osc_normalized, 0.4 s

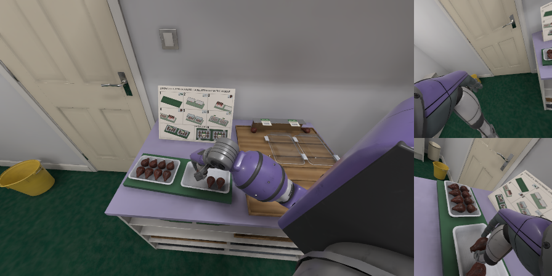R 425 -207 876, -1 0 -100, 100 3 -1, 19, tips 15 24 124, 15 70 125, 7 45 63, -11 43 56. L 349 471 1181, 0 0 -100, -100 0 0, 96, tips 15 12 123, 21 -106 124, 4 -106 125, -13 -107 122. Base. Head -34 42. Camera 139 -47 1359, 61 -42 -68, -56 -83 0

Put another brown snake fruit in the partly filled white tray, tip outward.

[0.002, -0.008, -0.232, 0.003, 0.011, -0.027, 0.92, 0.000, 0.000, 0.000, 0.000, 0.000, 0.000, 0.000, 0.000, 0.000, 0.000, 0.000, 0.000, 0.000, 0.000, 0.000, 0.000, 0.000, 0.000, -1.00, 0.000, 0.000, 0.000, 0.000, 0.000, 0.000, 0.000, 0.000, 0.000, 0.000, 0.000, 0.000, 0.000, 0.000, 0.000, 0.000, 0.000]
